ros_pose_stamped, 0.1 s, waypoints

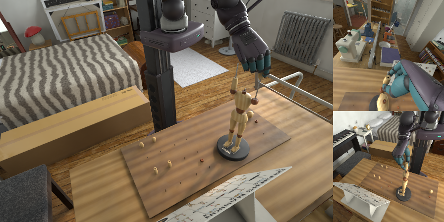R 608 -231 415, 24 31 -92, 76 -65 -2, 7, tips 16 31 124, 16 61 125, 7 45 63, -10 43 56, -22 42 51. Base. Camera 764 -793 721, -55 53 -64, 74 67 -8
pose: {position: {x: 0.6076, y: -0.2307, z: 0.4151}, orientation: {x: -0.890, y: -0.410, z: -0.177, w: 0.091}}
gripper: {position: 0.0074}
thumb: {thumb_x: 0.0155, thumb_y: 0.0308, thumb_z: 0.1240}
index: {index_x: 0.0159, index_y: 0.0612, index_z: 0.1254}
middle: {middle_x: 0.0069, middle_y: 0.0453, middle_z: 0.0627}
ring: {ring_x: -0.0098, ring_y: 0.0433, ring_z: 0.0562}
little: {little_x: -0.0222, little_y: 0.0422, little_z: 0.0508}
base: {forward: 0.0000, left: 0.0000, turn_left: 0.000}

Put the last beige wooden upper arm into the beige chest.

pose: {position: {x: 0.6072, y: -0.2317, z: 0.3466}, orientation: {x: -0.890, y: -0.410, z: -0.180, w: 0.088}}
gripper: {position: 0.0000}
thumb: {thumb_x: 0.0159, thumb_y: 0.0418, thumb_z: 0.1206}
index: {index_x: 0.0172, index_y: 0.0492, index_z: 0.1212}
middle: {middle_x: 0.0068, middle_y: 0.0455, middle_z: 0.0629}
ring: {ring_x: -0.0099, ring_y: 0.0435, ring_z: 0.0562}
little: {little_x: -0.0217, little_y: 0.0419, little_z: 0.0513}
base: {forward: 0.0004, left: 0.0000, turn_left: 0.000}
